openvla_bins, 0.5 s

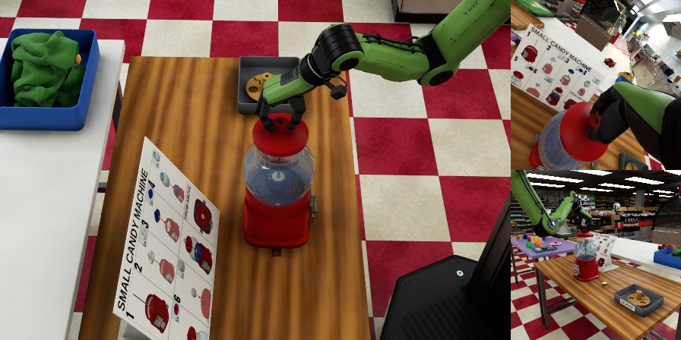R 52 -94 1471, 0 64 77, -100 -5 3, 25, tips 15 26 124, 23 65 125, 6 66 126, -10 44 56. Base. Camera 1406, 1 -64 -77

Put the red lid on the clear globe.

128 134 135 128 127 126 26 128 128 128 128 128 128 128 128 128 128 128 128 128 128 128
